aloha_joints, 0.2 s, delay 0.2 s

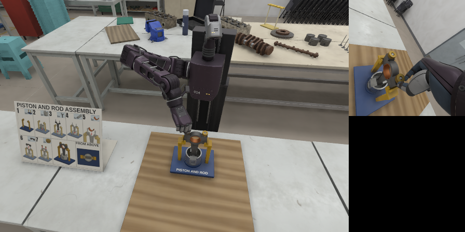R joints 127 33 -111 104 106 -48 21, 494 -8 230, 0 0 -100, 67 74 1, 4, tips 21 28 103, 13 50 104, 6 38 53, -9 36 47, -18 35 43. Torso joints 559. Base. Camera 998 112 789, -70 -23 -68, -30 95 0
[2.208, 0.572, -1.944, 1.815, 1.853, -0.840, 0.375, 0.05, 0.021, 0.028, 0.103, 0.013, 0.050, 0.104, 0.006, 0.038, 0.053, -0.009, 0.036, 0.047, -0.018, 0.035, 0.043, 0.559, 0.000, 0.000, 0.000]

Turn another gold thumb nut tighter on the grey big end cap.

[2.176, 0.566, -1.900, 1.798, 1.904, -0.858, 0.262, 0.08, 0.019, 0.024, 0.104, 0.013, 0.052, 0.105, 0.006, 0.038, 0.053, -0.009, 0.036, 0.047, -0.018, 0.035, 0.043, 0.559, 0.000, 0.000, 0.000]
